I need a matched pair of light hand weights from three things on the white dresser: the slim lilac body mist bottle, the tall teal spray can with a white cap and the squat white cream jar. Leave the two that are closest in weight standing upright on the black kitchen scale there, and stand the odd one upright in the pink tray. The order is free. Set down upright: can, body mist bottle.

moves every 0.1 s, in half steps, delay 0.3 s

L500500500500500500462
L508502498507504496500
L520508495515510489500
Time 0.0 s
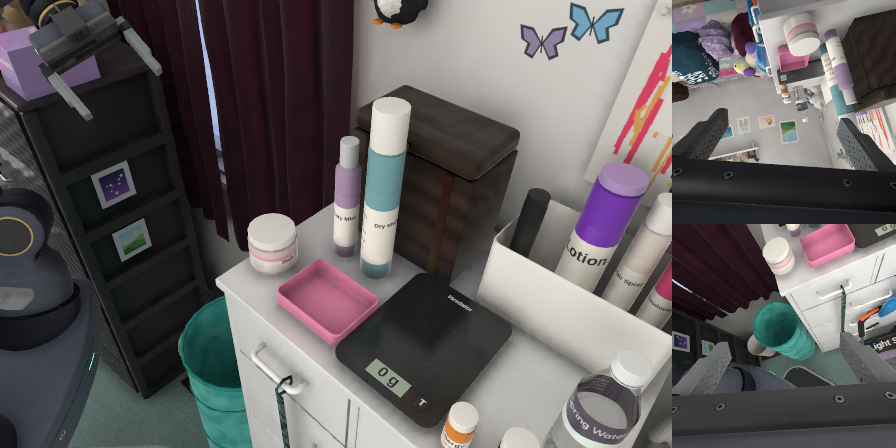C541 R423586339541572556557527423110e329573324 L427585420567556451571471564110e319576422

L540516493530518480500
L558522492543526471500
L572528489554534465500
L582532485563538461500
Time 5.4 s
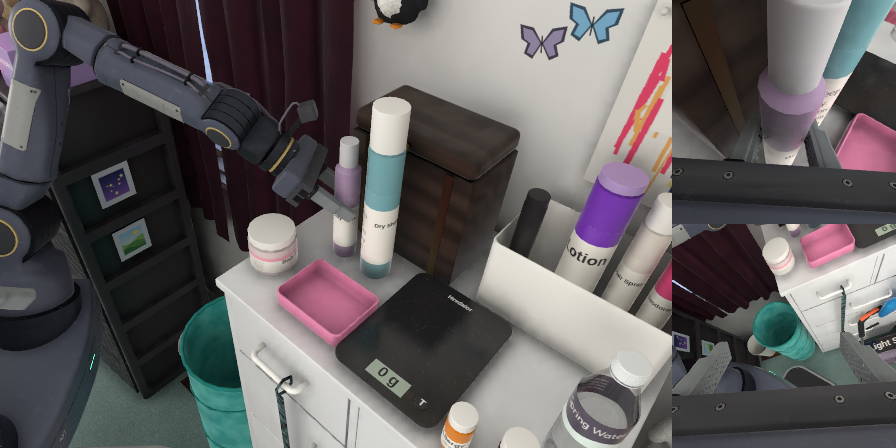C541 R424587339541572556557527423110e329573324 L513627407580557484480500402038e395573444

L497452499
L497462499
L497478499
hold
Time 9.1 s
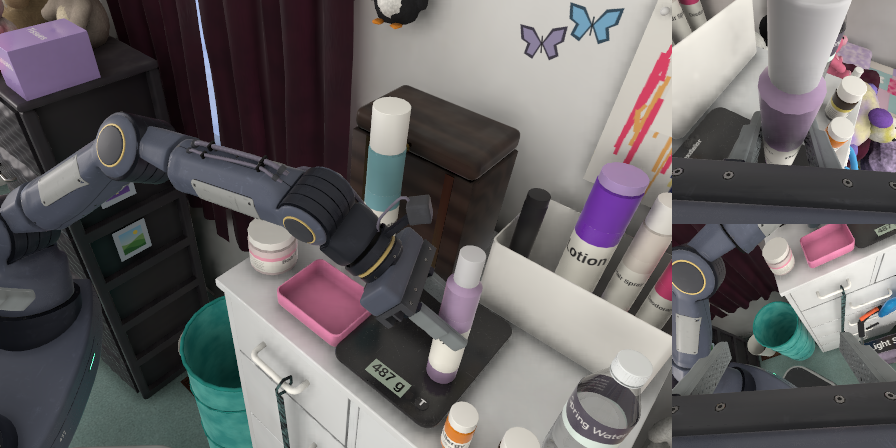C541 R424587339541572556557527423110e329573324 L544622344577557471464500407038e434598403

hold
hold
hold
hold
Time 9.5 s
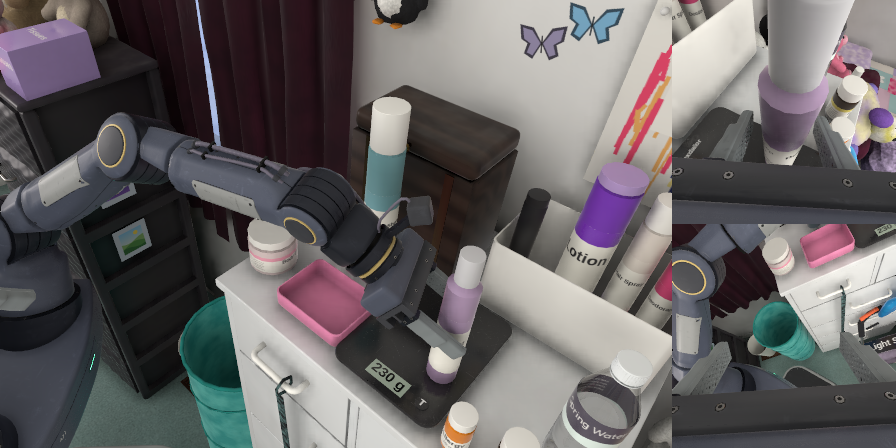C541 R424587339541572556557527423110e329573324 L544622344577557471464500407060e434598403

L497498502
hold
hold
hold
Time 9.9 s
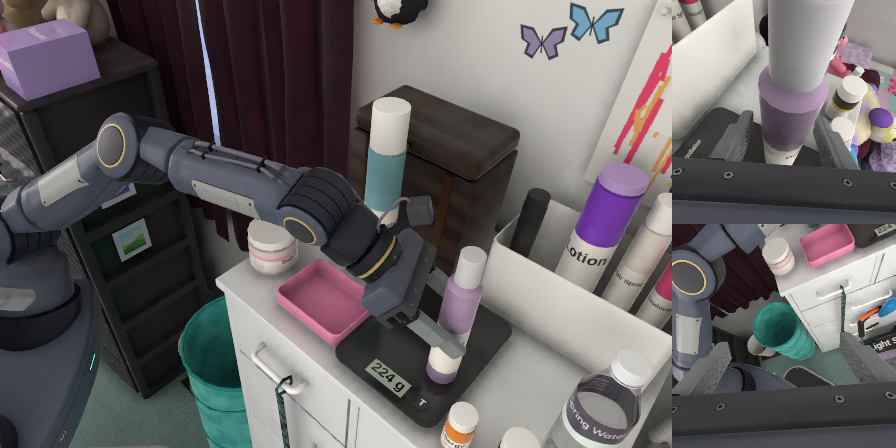C541 R424587339541572556557527423110e329573324 L544622344577557471464500407060e434598403

L487490505e496492514
L474480510
L456466520502498499500
L444460530501492497524
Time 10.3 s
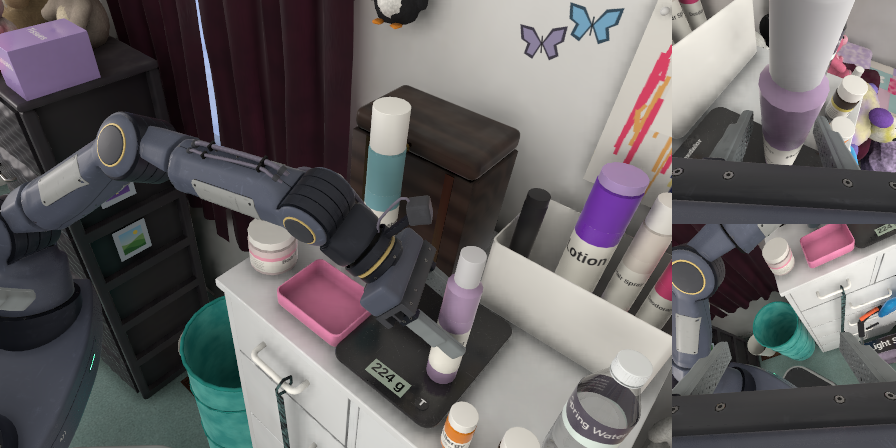C541 R424587339541572556557527423110e329573324 L544622344577557471464500407060e433598404

L433458543500482496500
L432464555498472497500
L435470560499468494500
L442474563499464494500
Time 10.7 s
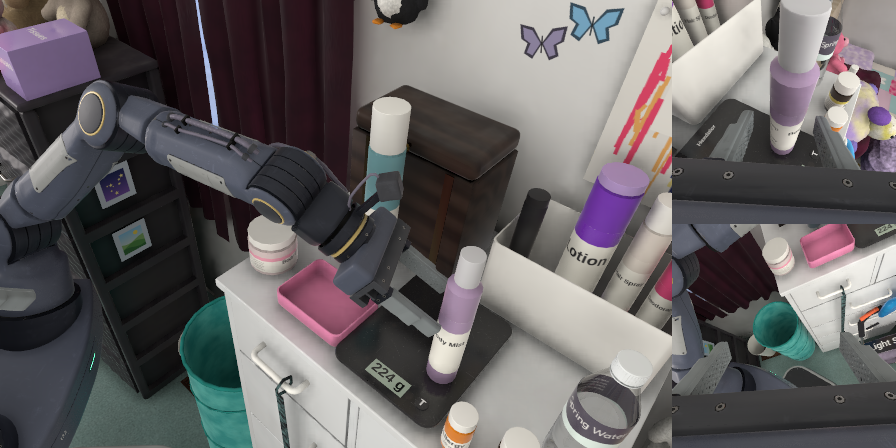C541 R424587339541572556557528423110e329573324 L536617347578556473467501406060e427589410

L446476563499464494500
L445476564499464494500
L441476571500464493500
L443478577500464493500e451476519
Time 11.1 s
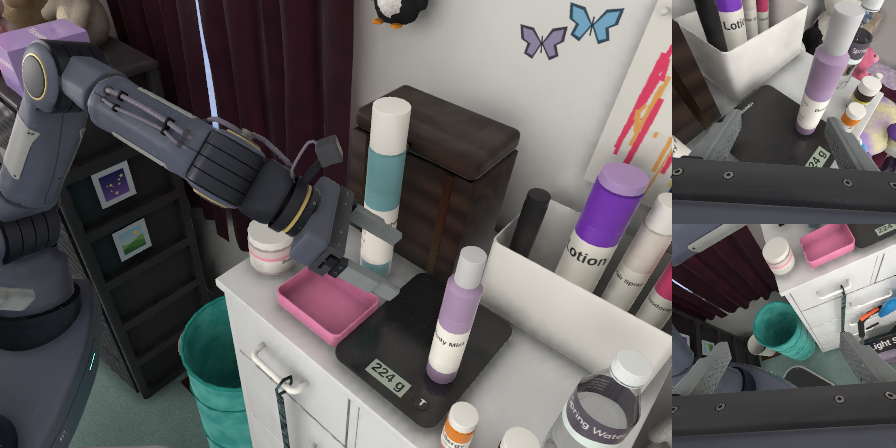C541 R424587339541572556557527423110e329573324 L522610361585552492491500400084e412576413

L453484582503466494500
L469492582503468494500
L487500574501472495500
L501506562500476496500
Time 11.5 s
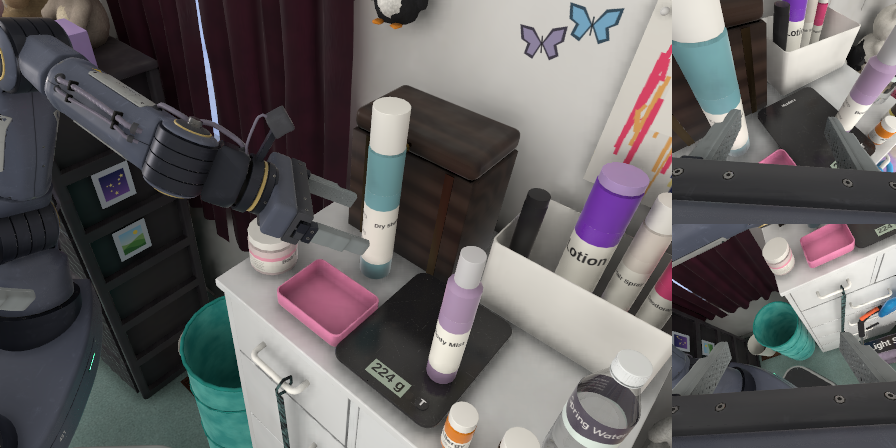C541 R424587339541572556557527423110e329573324 L511605376587547514516500401084e400570416

L511508542501484497500
L513508523502492499500
L509504511
L502502503
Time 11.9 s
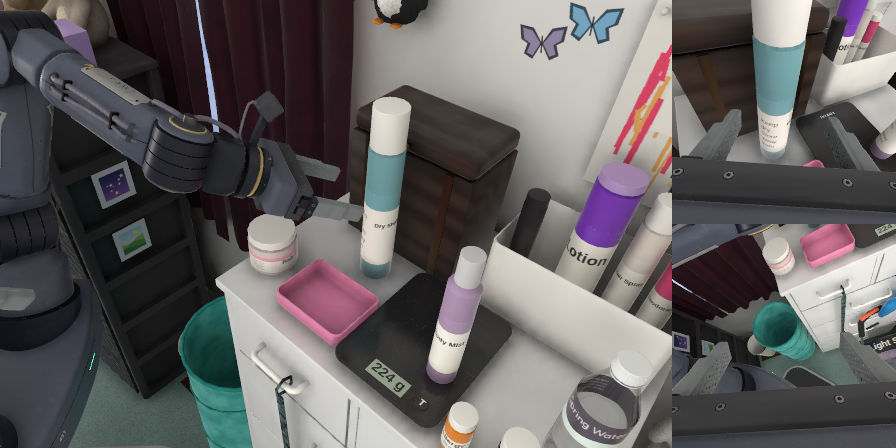C541 R424587339541572556557527423110e329573324 L509606390584544531534500406084e397568418

hold
hold
hold
hold
L497498499
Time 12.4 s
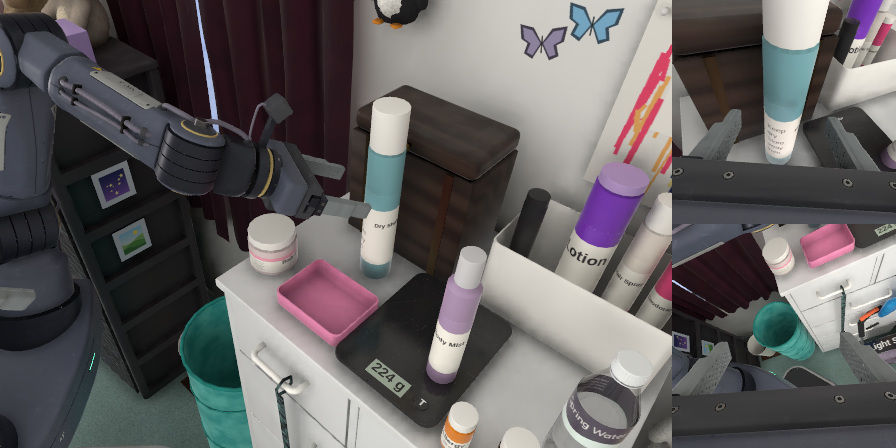C541 R424587339541572556557527423110e329573324 L511607392584544533536500407084e398569417

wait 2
L509504504
L523512508
L537520516
L544524521
L544522521
L536518514
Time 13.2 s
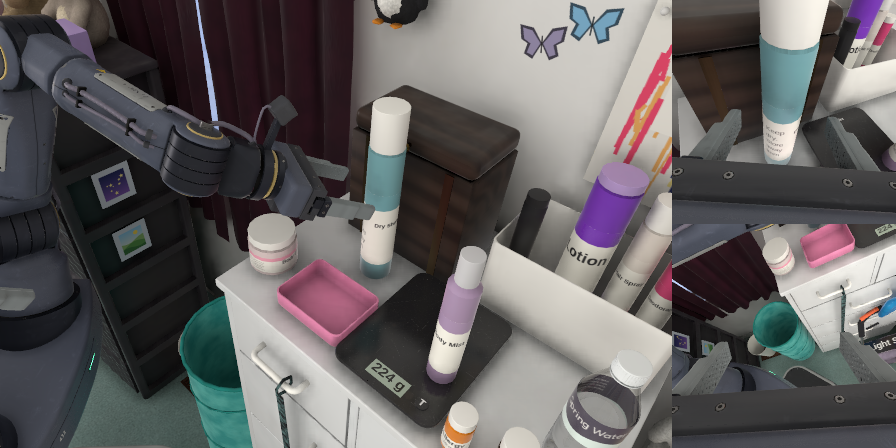C541 R424587339541572556557527423110e329573324 L513608393584544533536500407084e400569416

L524512509499500498500
L517508509499500498460
L510502506499500498460
L505502504500500500460
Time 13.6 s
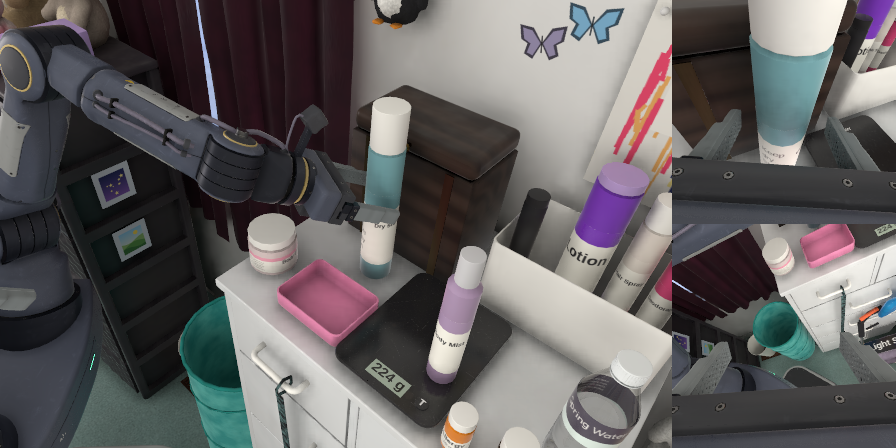C541 R424587339541572556557527423110e329573324 L522613396584544533536500407084e406572415

L501502502
L498500501500500500472
hold
hold
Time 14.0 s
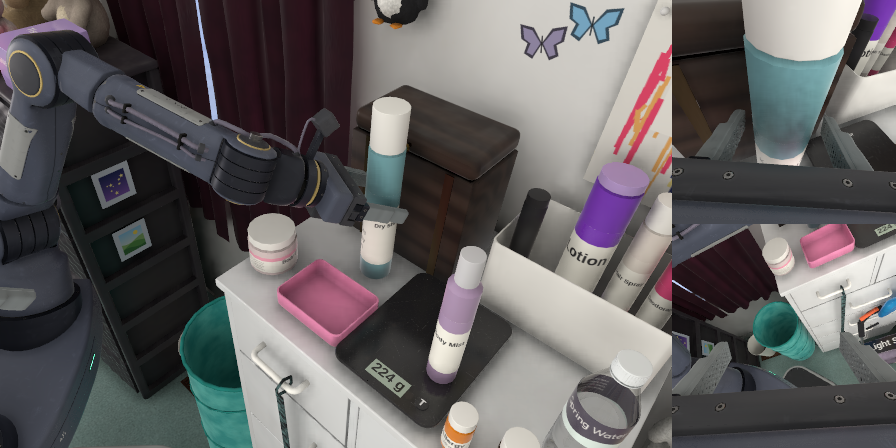C541 R424587339541572556557527423110e329573324 L525614397584543533536500407076e408574414

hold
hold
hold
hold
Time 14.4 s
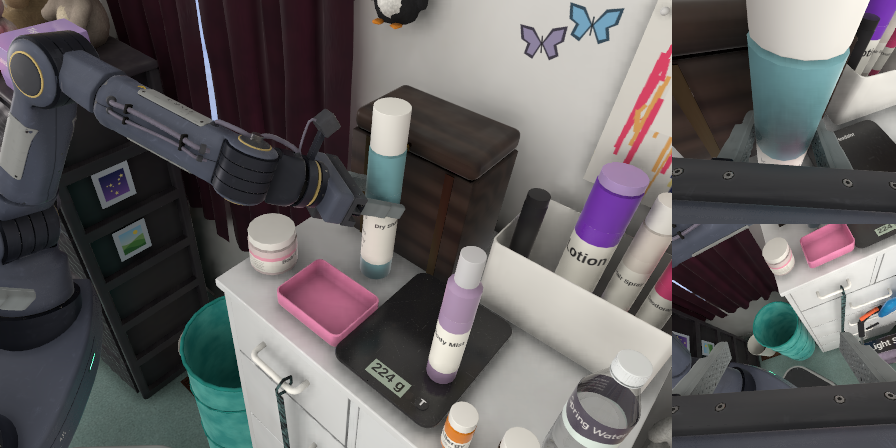C541 R424587339541572556557527423110e329573324 L525615398584543533536500407051e408574414

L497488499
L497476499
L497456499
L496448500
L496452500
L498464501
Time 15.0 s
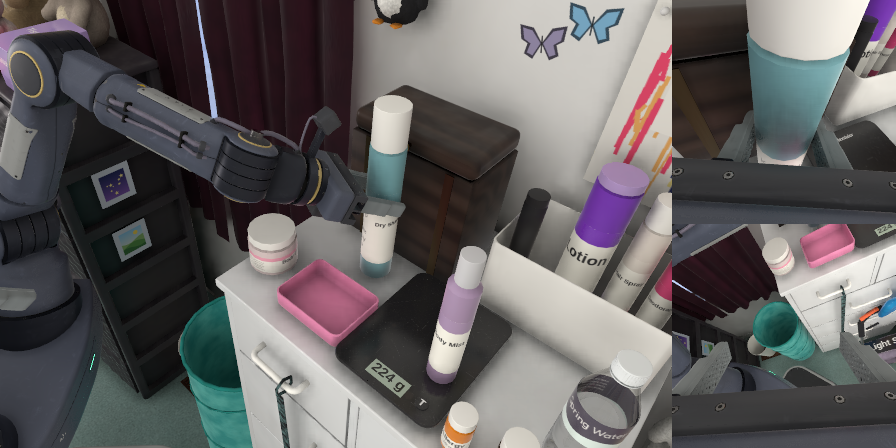C541 R424587339541572556557527423110e329573324 L526613398584544533536500407051e408574414

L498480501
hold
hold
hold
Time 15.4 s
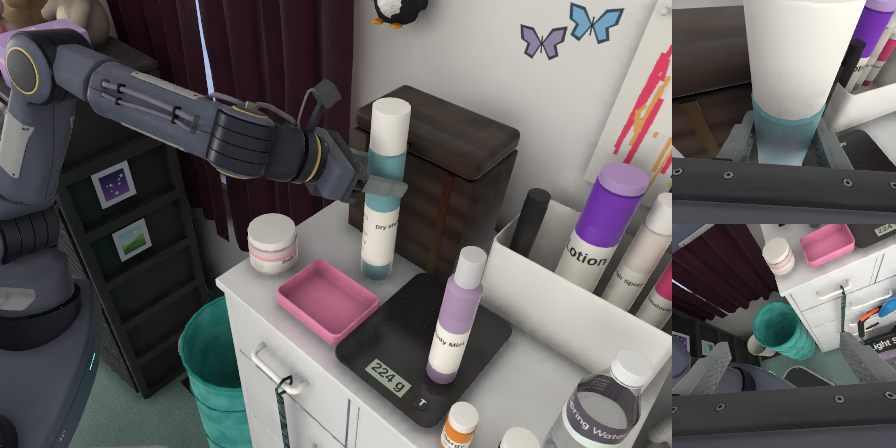C541 R424587339541572556557527423110e329573324 L525604397584544533536500407052e407573415

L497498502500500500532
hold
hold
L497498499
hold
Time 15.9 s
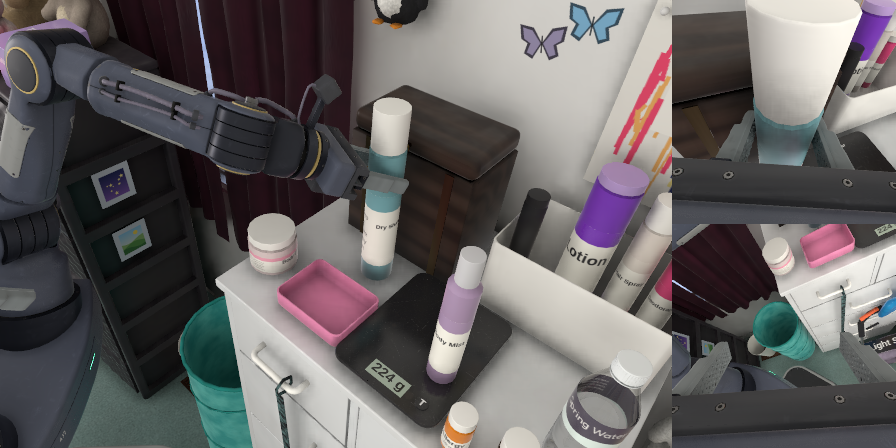C541 R424587339541572556557527423110e329573324 L525603398584544533536500407051e407573415

hold
hold
L498506501
L500520500
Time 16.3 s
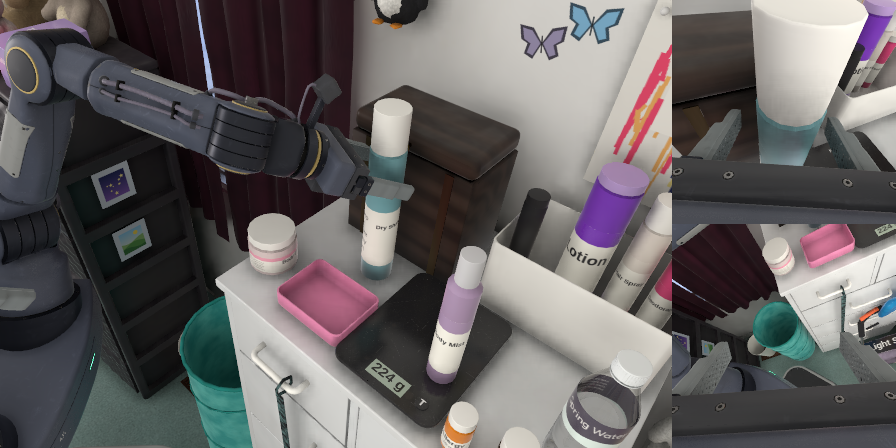C541 R424587339541572556557527423110e329573324 L525603398584544533536500407084e407573415

L499532498
L499540498
L497538499
L497530502500500500460
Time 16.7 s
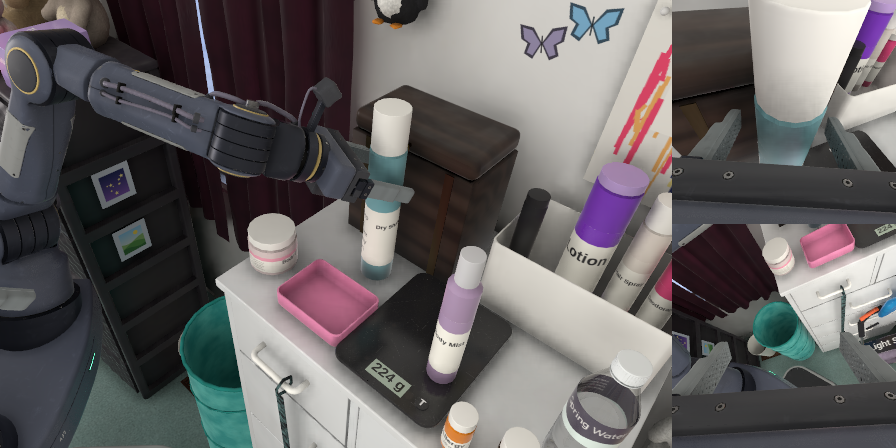C541 R424587339541572556557527423110e329573324 L526605398584544533536500407084e407573415

L497518499500500500460
L497512499500500500460
L497506499
L497500502500500500470
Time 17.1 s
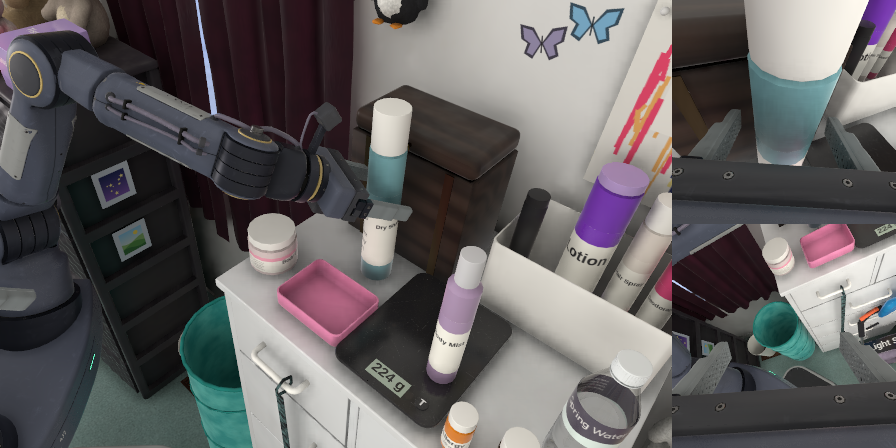C541 R424587339541572556557527423110e329573324 L526613397584544533536500407084e408574414

hold
hold
hold
hold
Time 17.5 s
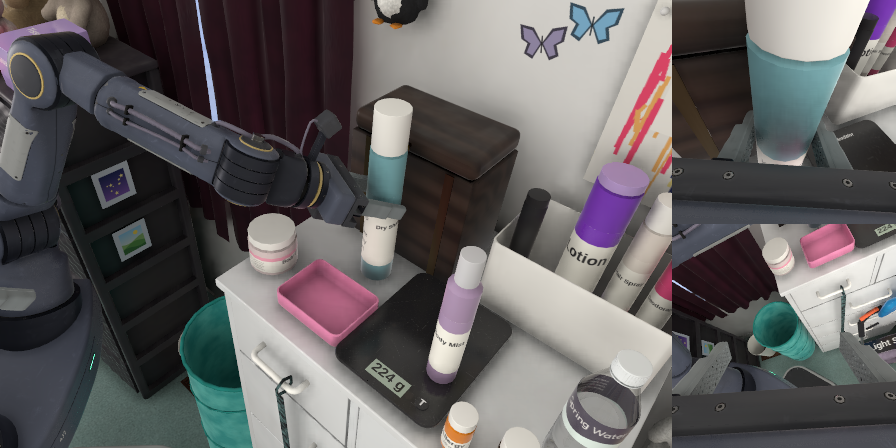C541 R424587339541572556557527423110e329573324 L526615397584544533536500407051e408574414

L497498499
hold
L497492499
L496482500
L496464500
L496450500
L497448499
L498458501
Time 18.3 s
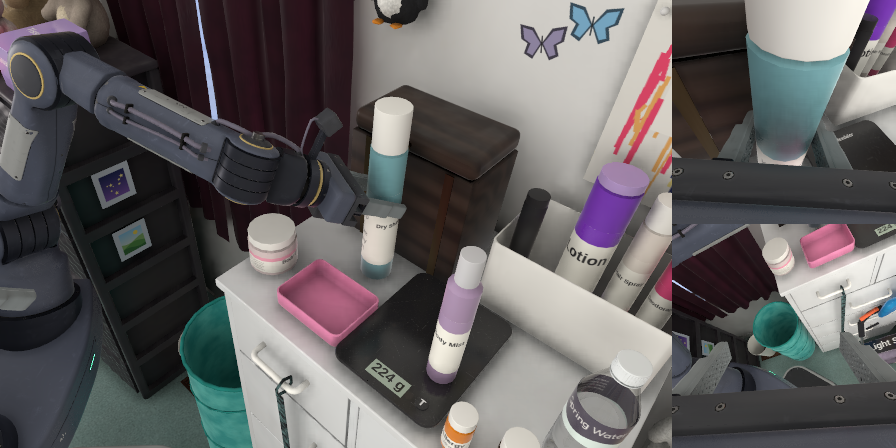C541 R424587339541572556557527423110e329573324 L526614397584544533536500407051e408574414

L498472501
hold
hold
hold
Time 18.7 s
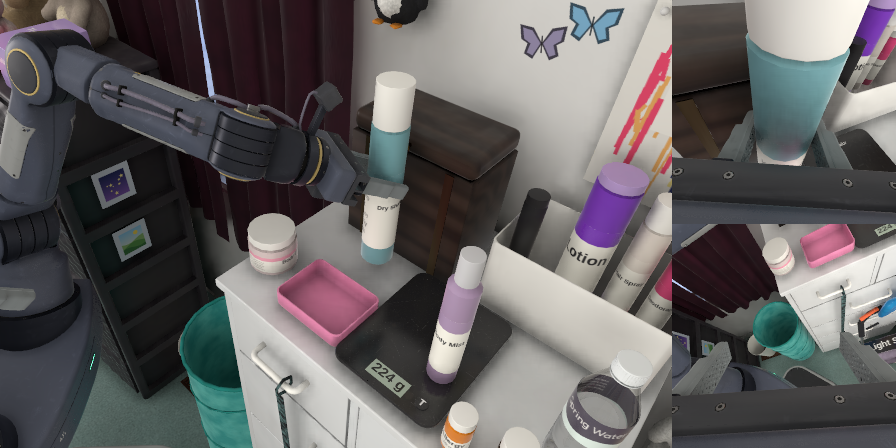C541 R424587339541572556557527423110e329573324 L526605397584544533536500407051e407573415

L501496490500504500500
L507498480500508500500
L515498466499514498500
L523498457499518498500
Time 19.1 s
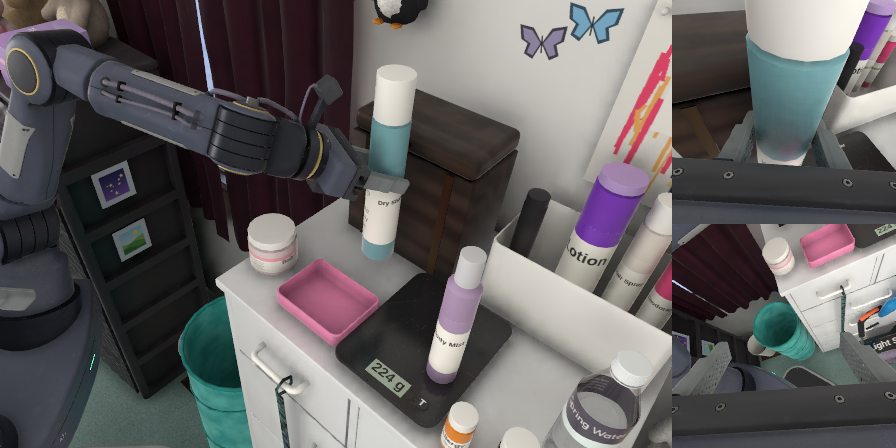C541 R424587339541572556557527423110e329573324 L526603397584544533536500407051e407573415

L534494446500526500500
L543488438500530500500
L551486436499534498500
L557486439499536498500
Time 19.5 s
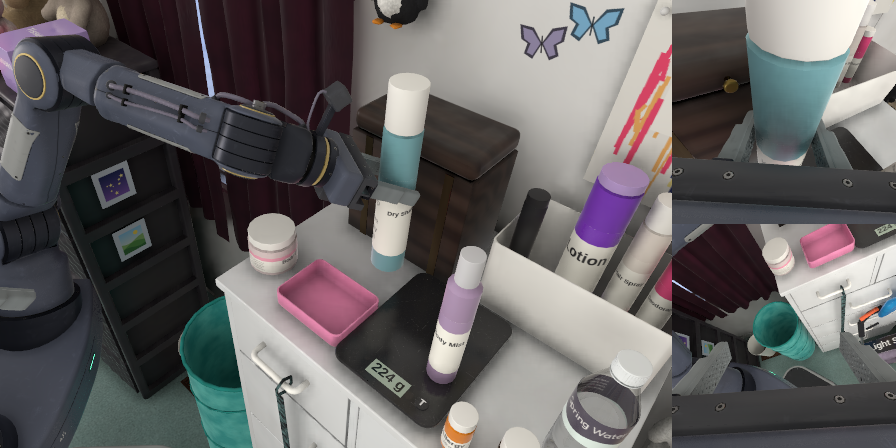C541 R424587339541572556557527423110e329573324 L530603390587544523526500403051e410575414

L558490444499536498500
L555496452499534498500
L549508456499534498500
L543518462499532498500
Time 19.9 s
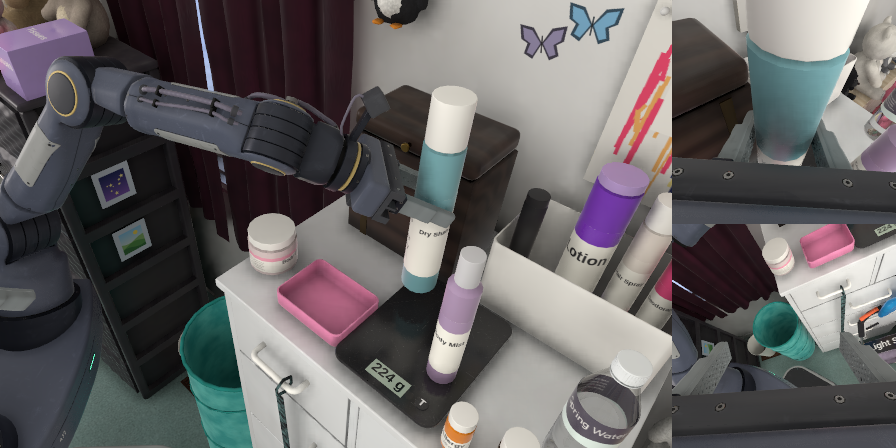C541 R424587339541572556557527423110e329573324 L540601378590544504505500400051e419581413

L531526470499526498500
L519528480500518500500
L506524490
L500522496
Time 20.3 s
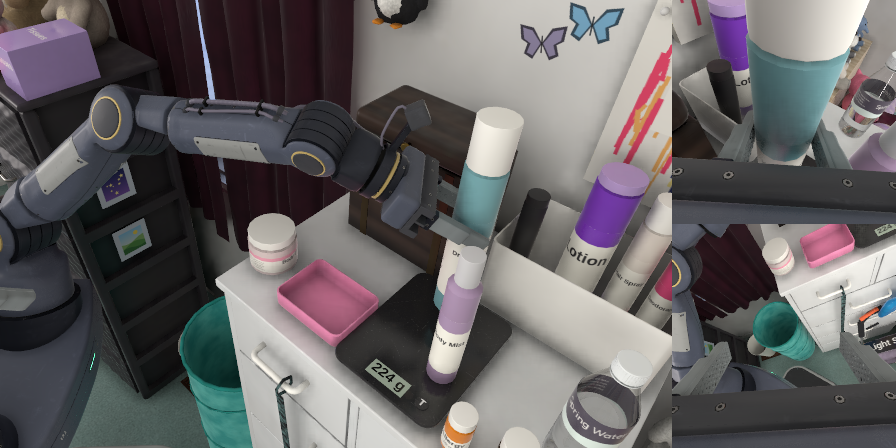C541 R424587339541572556557527423110e329573324 L552604368588544480479499402051e430592413

L497514502
L497508502
L496502500
L497500499
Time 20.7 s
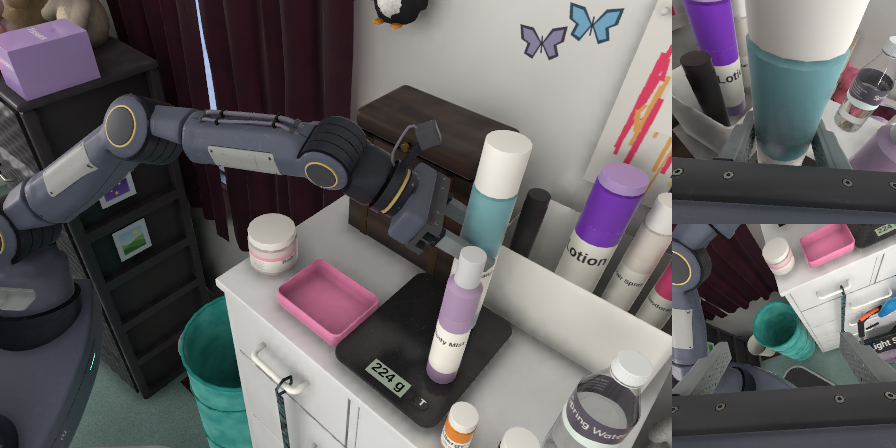C541 R424587339541572556557527423110e329573324 L554610366586544476473499404051e433596413

hold
hold
L497500499500500500521
hold
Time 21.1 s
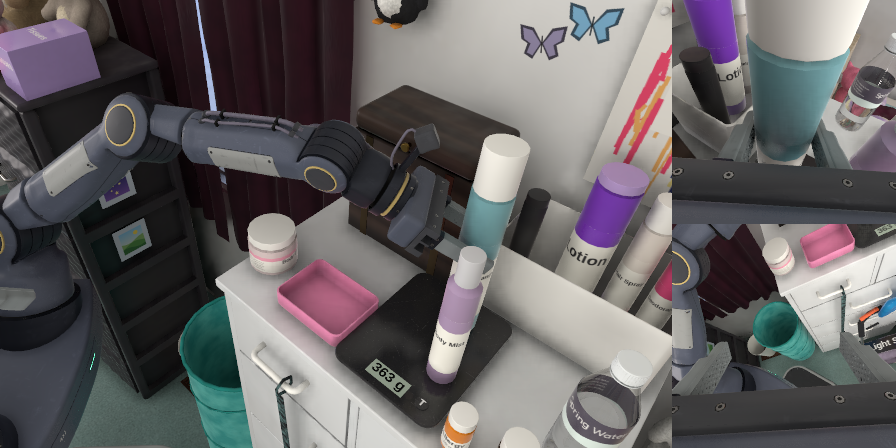C541 R424587339541572556557527423110e329573324 L554610366587544476473499404051e433596414

hold
hold
hold
L497496502
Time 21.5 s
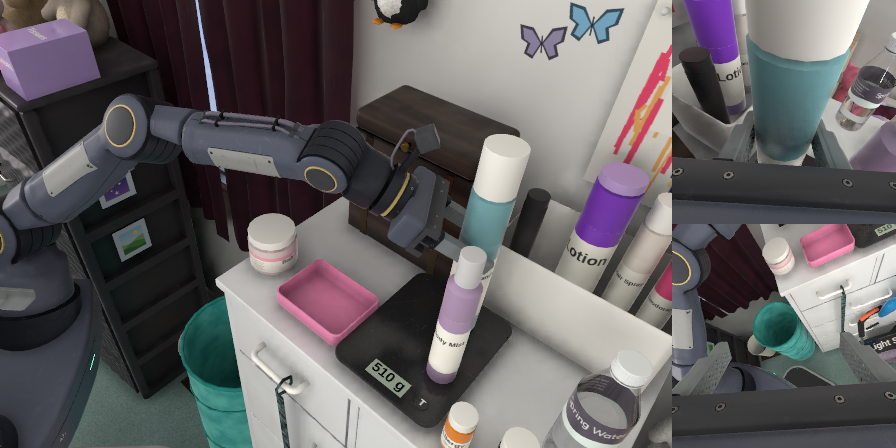C541 R424587339541572556557527423110e329573324 L554610366587544476473500404053e433596413

hold
hold
hold
hold
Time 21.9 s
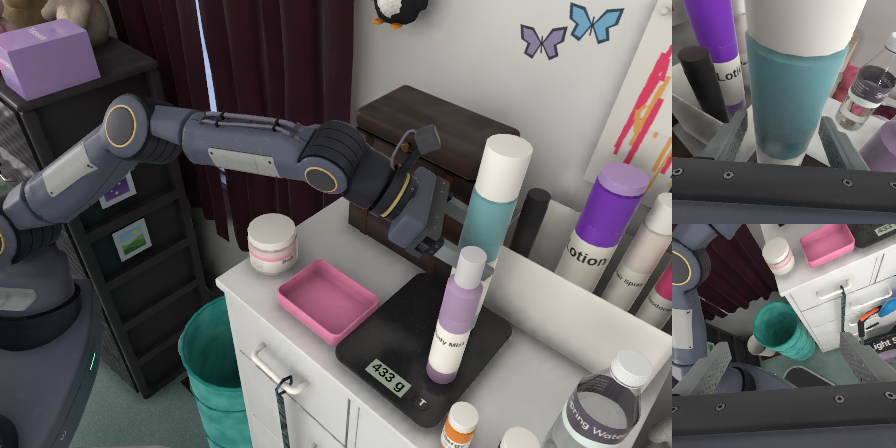C541 R424587339541572556557527423110e329573324 L554610366587544476473499404072e433596414

hold
L497498502
hold
hold
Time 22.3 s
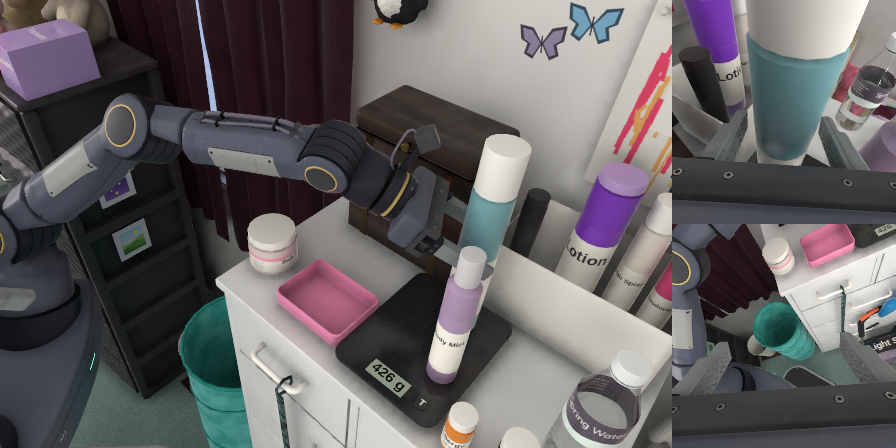C541 R424587339541572556557527423110e329573324 L554610366587544476473499404072e433596414

hold
hold
hold
hold
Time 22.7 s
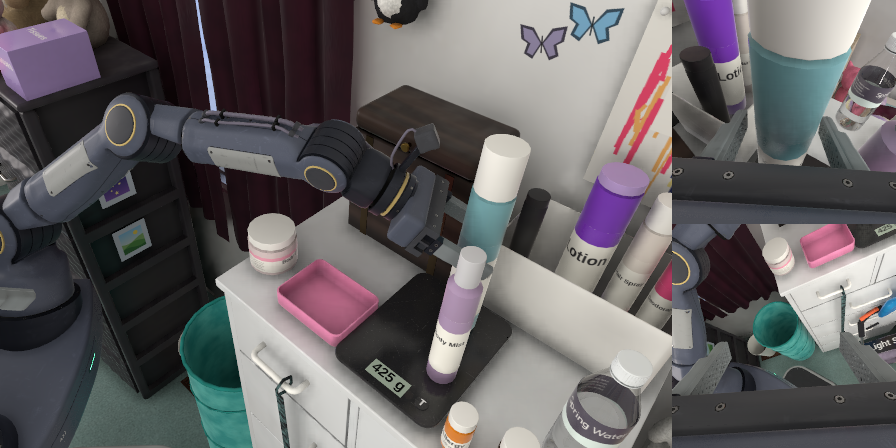C541 R424587339541572556557527423110e329573324 L554610366587544476473499404072e433596414

hold
hold
hold
L486492504
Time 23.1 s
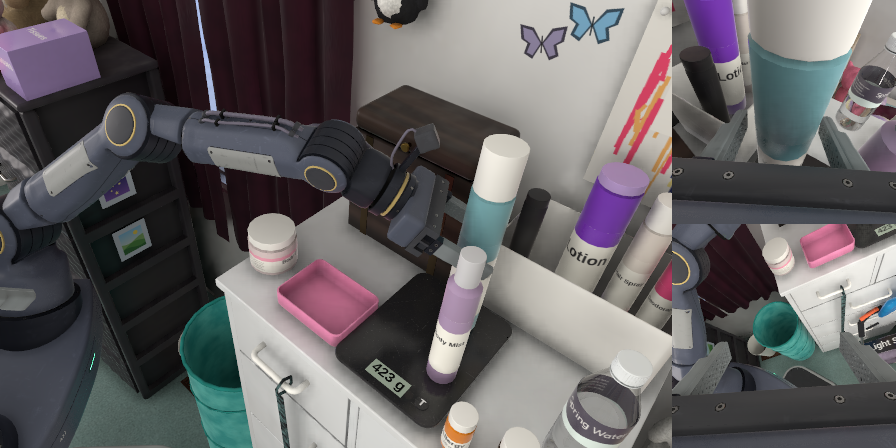C541 R424587339541572556557527423110e329573324 L554610366587544476473499404072e433596414

L470486508
L452478516
L434476522501500502538e452448546
L416482530502498508500
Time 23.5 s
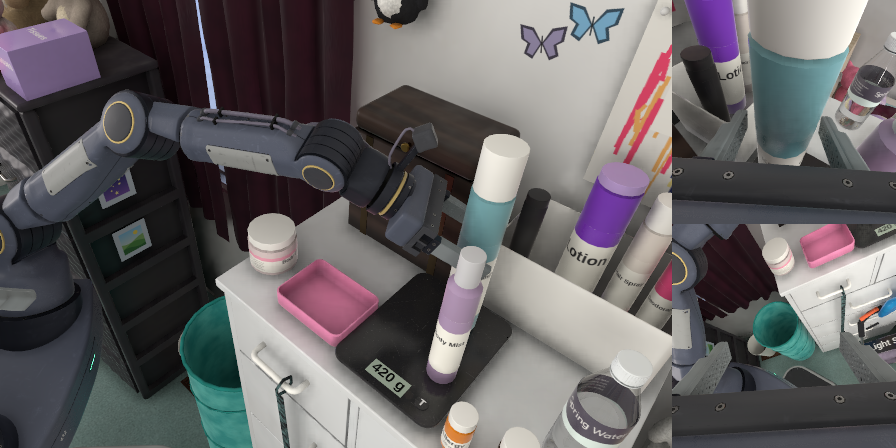C541 R424587339541572556557527423110e329573324 L552610366587544476473499404072e432595414

L404494537504498514500
L399504542504496519500
L398510543505496520500
L398512540506496522500
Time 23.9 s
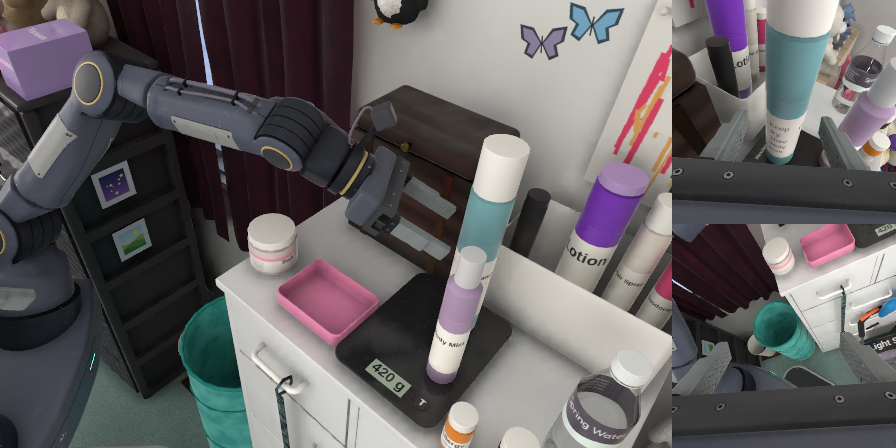C541 R424587339541572556557527423110e329573324 L538606371585547477474499403074e422585423

L401510541505496520500
L399506542504496519500
L398502543505496518500
L397502541505496518500
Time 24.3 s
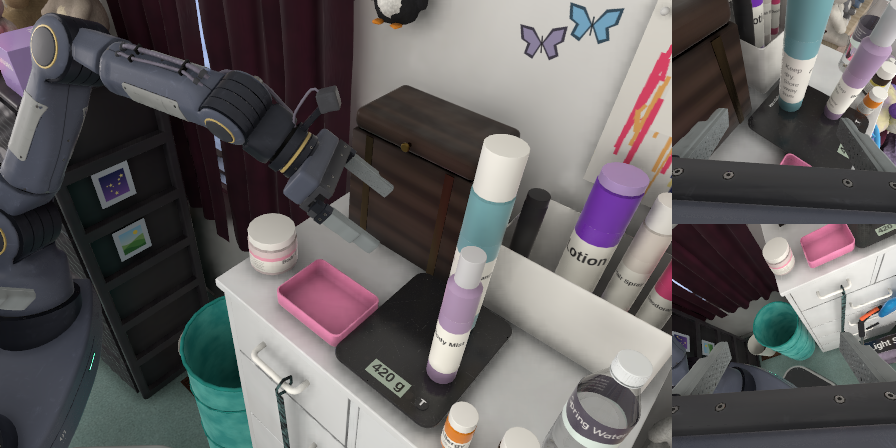C541 R424587339541572556557527423110e329573324 L518608380579559481477499403110e407575432

L398508543504498519500
L403518544504498519500
L406528545504496519500
L414544543504496519500
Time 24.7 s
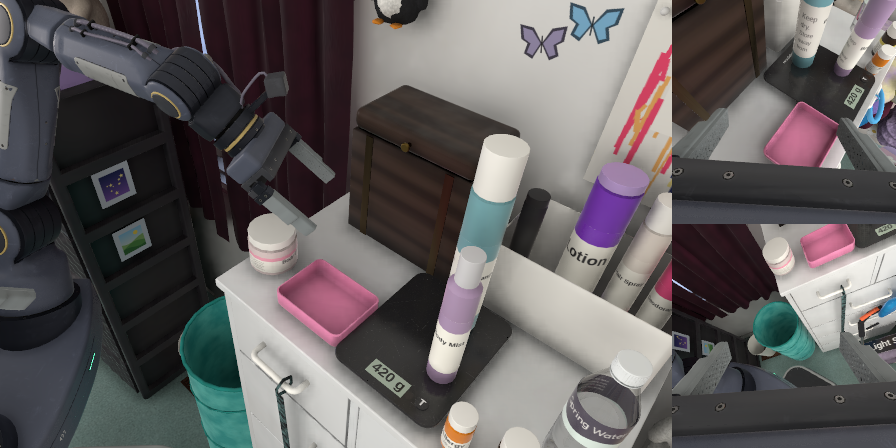C541 R424587339541572556557527423110e329573324 L500609388573567485480500402110e391569439

L428554539502498520500
L445558534504498519500
L465552527502498515500
L484542516502498511500
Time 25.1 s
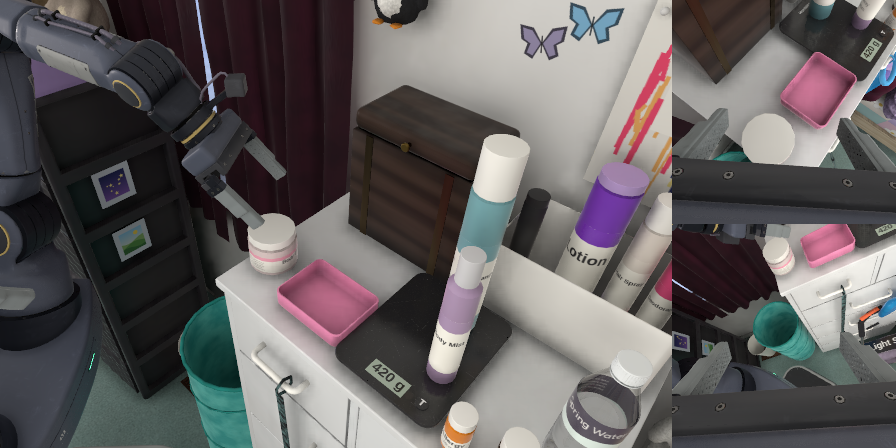C541 R424587339541572556557527423110e329573324 L481615397565575488482500402110e376567443

L497530506
L502514499
hold
hold
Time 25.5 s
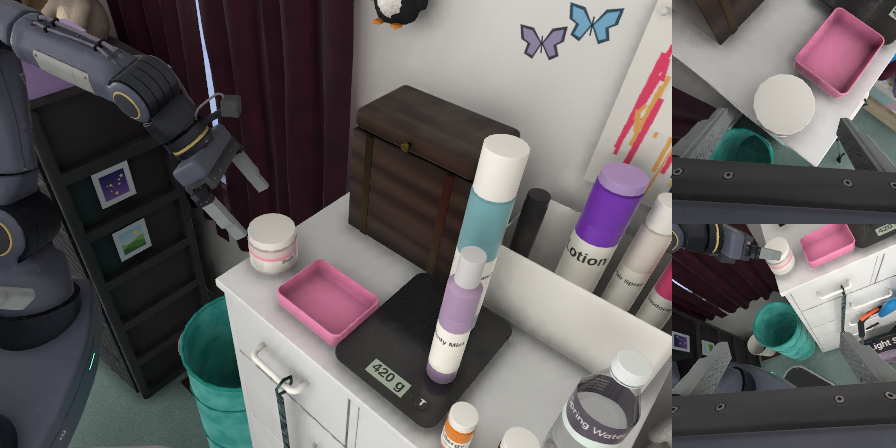C541 R424587339541572556557527423110e329573324 L473626403556582490484499401110e371567444

hold
hold
hold
L501500497
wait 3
L506510499
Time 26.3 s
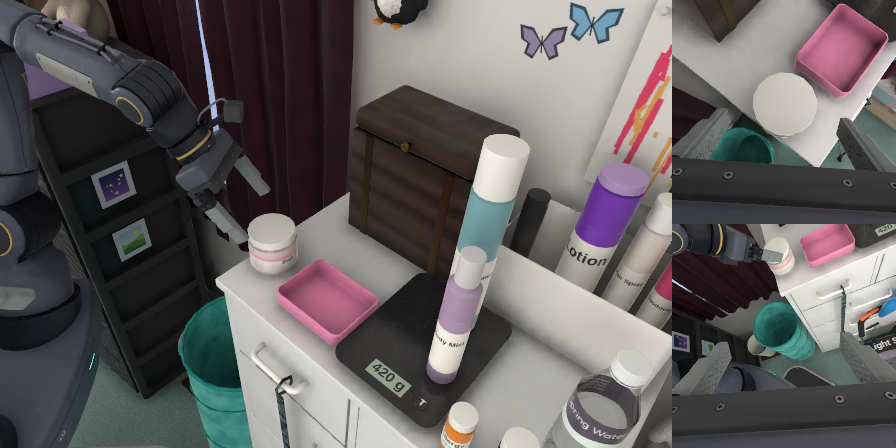C541 R424587339541572556557527423110e329573324 L473628402556582490484500401110e372567444

L514522496501500502500
L523538496
L529546495
L529546495
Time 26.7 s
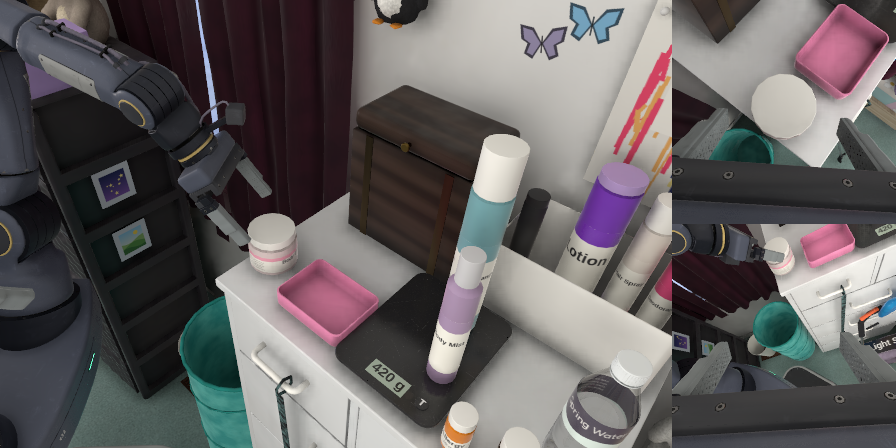C541 R424587339541572556557527423110e329573324 L474629402556582490484500401110e373567444

L523536496
L517526497
L511516498500500500460
L506510499
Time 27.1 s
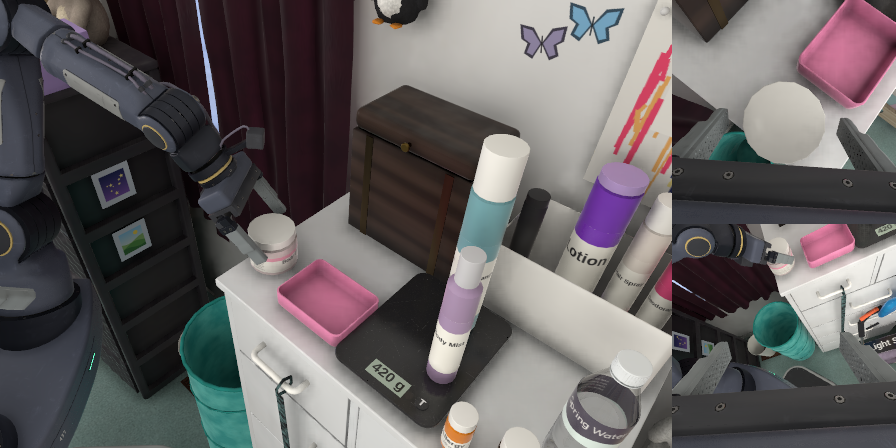C541 R424587339541572556557527423110e329573324 L480638401555583491484500401110e381568443

L503506498
L502504499
hold
hold
